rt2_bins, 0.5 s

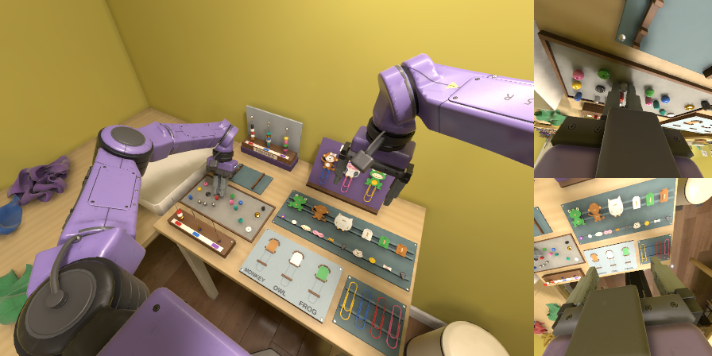R 488 39 286, 0 0 -100, 0 -100 0, 94. L 477 462 10, -42 -8 -91, 19 -98 0, 15. Base. Camera 118 42 654, 57 36 -74, 53 -85 0

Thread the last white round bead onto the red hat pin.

0 128 128 128 128 128 128 0 119 131 178 128 128 113 225 128 128 128
